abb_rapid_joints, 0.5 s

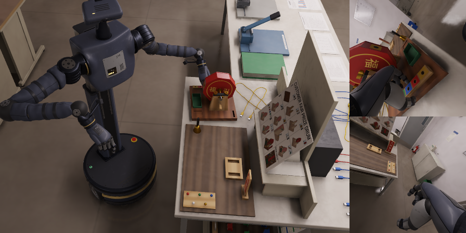R joints 73 82 -67 131 71 -66 37, 449 -293 324, 0 0 -100, 97 25 0, 46, tips 15 5 125, 15 88 125, 6 44 74, -10 40 66, -21 39 59. L joints -36 29 52 87 89 -70 -104, 243 587 41, 28 20 -94, -73 68 -7, 23, tips 15 -20 125, 15 -71 126, 6 -43 73, -10 -41 65, -22 -39 58. Torso joints 755. Base. Camera 1352 -715 1535, -50 47 -73, 67 75 2
T_ROB_R: MoveAbsJ [73.3,82.3,-67.0,130.6,71.4,-65.8,36.8], vmax, fine, tool0;
T_ROB_R: g_MoveTo 45.8;
T_ROB_R: Set_thumb [15.3,5.3,124.7];
T_ROB_R: Set_index [15.4,88.4,125.4];
T_ROB_R: Set_middle [6.0,43.8,74.3];
T_ROB_R: Set_ring [-9.9,40.3,66.0];
T_ROB_R: Set_little [-21.3,38.9,59.4];
T_ROB_L: MoveAbsJ [-35.9,29.3,52.0,87.4,88.5,-69.6,-103.8], vmax, fine, tool0;
T_ROB_L: g_MoveTo 22.6;
T_ROB_L: Set_thumb [15.3,-19.8,124.8];
T_ROB_L: Set_index [15.2,-71.4,125.5];
T_ROB_L: Set_middle [6.3,-43.5,73.3];
T_ROB_L: Set_ring [-10.3,-40.8,64.7];
T_ROB_L: Set_little [-21.8,-39.4,57.7];
Set_torso [754.9];
Set_base [0.0,0.0,0.0];

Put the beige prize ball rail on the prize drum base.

T_ROB_R: MoveAbsJ [73.3,82.4,-67.0,130.7,71.5,-65.8,36.8], vmax, fine, tool0;
T_ROB_R: g_MoveTo 46.2;
T_ROB_R: Set_thumb [15.2,4.7,124.7];
T_ROB_R: Set_ring [-10.0,40.4,66.1];
T_ROB_R: Set_little [-21.1,39.5,58.7];
T_ROB_L: MoveAbsJ [-39.1,29.6,54.2,91.0,90.2,-70.3,-101.6], vmax, fine, tool0;
T_ROB_L: g_MoveTo 18.9;
T_ROB_L: Set_thumb [15.2,-22.8,123.7];
T_ROB_L: Set_index [15.1,-71.3,125.7];
T_ROB_L: Set_middle [6.3,-43.6,73.5];
T_ROB_L: Set_ring [-10.3,-39.8,65.8];
T_ROB_L: Set_little [-20.9,-39.5,59.5];
Set_base [-0.2,0.0,0.0];
